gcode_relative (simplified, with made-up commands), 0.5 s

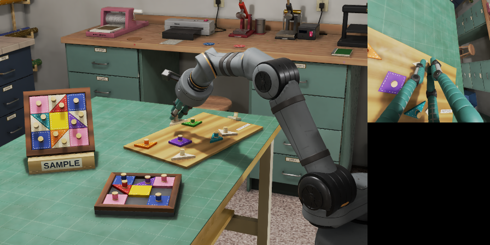R 663 -197 77, 56 -46 -69, 53 -44 72, 16. Camera 7 1317 641, 36 -87 -34, -93 -38 -2

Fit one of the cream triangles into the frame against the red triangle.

G91 G1 X-6.9 Y118.9 Z4.0 A0.1 B-0.3 C24.5 S0.3
